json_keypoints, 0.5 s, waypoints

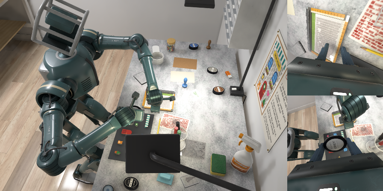R 398 -177 211, -1 70 -71, 100 1 -1, 69. L 476 29 30, -1 47 -88, 2 -88 -47, 40. Base. Camera 590 -864 1086, -14 67 -73, 98 19 -2
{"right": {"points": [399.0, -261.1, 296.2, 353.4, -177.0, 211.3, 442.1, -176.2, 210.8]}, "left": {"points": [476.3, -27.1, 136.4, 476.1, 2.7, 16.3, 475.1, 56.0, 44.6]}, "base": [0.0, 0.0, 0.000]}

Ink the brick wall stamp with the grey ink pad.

{"right": {"points": [398.9, -261.3, 296.2, 356.5, -177.1, 211.3, 438.6, -176.3, 210.9]}, "left": {"points": [465.5, -8.7, 165.0, 465.9, -10.3, 34.1, 464.2, 86.1, 74.7]}, "base": [0.0, 0.1, 0.000]}
